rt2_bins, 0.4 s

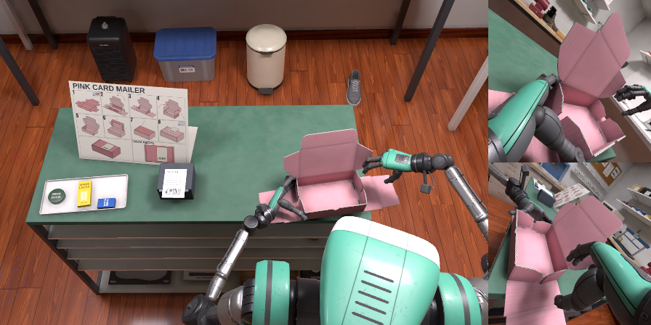R 558 -135 949, 10 32 -94, 30 90 33, 67, tips 15 6 125, 24 88 125, 6 88 125, -10 41 66, -21 39 60. L 495 98 886, 13 -98 -13, -99 -13 -4, 96, tips 14 33 109, 22 -123 111, 4 -127 111, -12 -122 112, -28 -118 91. Base. Camera -267 216 2237, 55 6 -83, 8 -100 -2

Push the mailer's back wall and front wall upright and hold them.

0 165 132 114 139 124 108 75 128 128 128 128 128 128 128 128 128 128 128 128 128 128 128 128 128 128 128 128 128 0 129 127 129 127 128 128 128 128 128 128 128 128 128 128 128 128 128 128
